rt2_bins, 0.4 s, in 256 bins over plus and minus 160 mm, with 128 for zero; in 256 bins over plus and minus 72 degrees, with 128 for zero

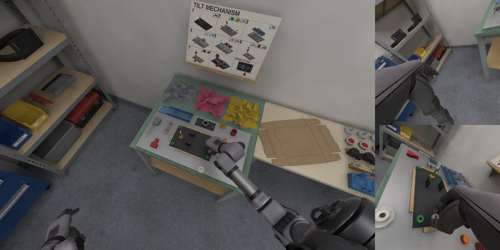R 407 -330 811, 2 0 -100, 100 0 2, 10, tips 15 34 124, 22 59 125, 5 60 125, -12 42 57, -28 40 51. L 456 339 889, 0 0 -100, -100 0 0, 96, tips 15 12 123, 26 -105 124, 5 -106 125, -16 -106 122, -40 -102 103. Base. Head -36 60. Camera 214 -39 1668, 41 -29 -87, -58 -81 0

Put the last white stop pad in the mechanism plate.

0 146 132 126 128 128 128 255 127 127 128 128 128 128 128 128 128 128 129 127 128 128 128 128 128 128 128 128 128 0 128 128 128 128 128 128 128 128 128 128 128 128 128 128 128 128 128 128 128 128
